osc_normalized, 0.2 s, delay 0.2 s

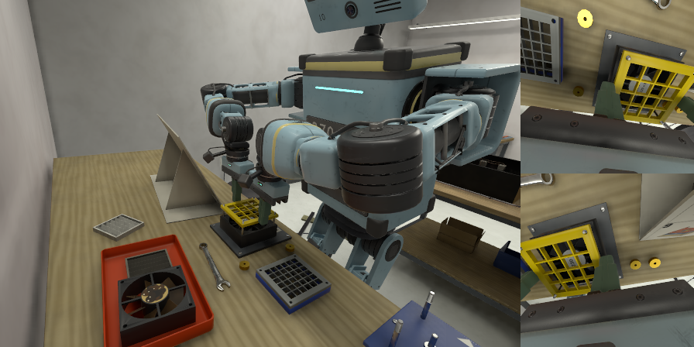R 324 -126 87, -2 5 -100, 10 -99 -5, 0. L 307 12 86, 0 -6 -100, 11 -99 6, 0. Base. Camera 626 533 432, -47 -82 -34, -88 47 8

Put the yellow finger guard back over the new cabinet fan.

[-0.001, 0.002, -0.043, 0.000, 0.000, 0.000, 1.00, -0.004, 0.002, -0.046, 0.000, 0.000, 0.000, 1.00, 0.000, 0.000, 0.000]
